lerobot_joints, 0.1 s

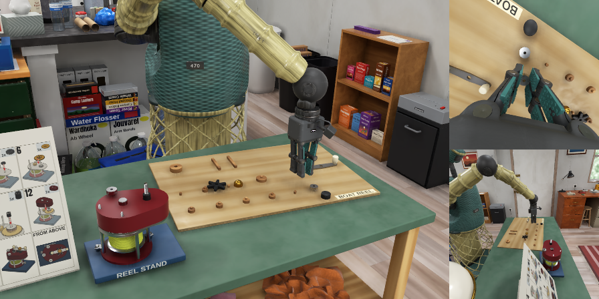R joints 121 -15 49 86 -46 -51 43, 650 300 63, 0 0 -100, 49 -87 1, 16. Torso joints 552. Camera 1755 49 631, -91 3 -42, 3 100 2
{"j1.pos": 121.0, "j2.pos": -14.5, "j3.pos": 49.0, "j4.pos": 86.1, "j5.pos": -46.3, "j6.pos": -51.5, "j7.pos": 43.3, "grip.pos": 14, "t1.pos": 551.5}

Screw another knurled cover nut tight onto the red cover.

{"j1.pos": 121.5, "j2.pos": -9.7, "j3.pos": 52.2, "j4.pos": 86.9, "j5.pos": -48.5, "j6.pos": -55.8, "j7.pos": 31.4, "grip.pos": 7, "t1.pos": 550.6}
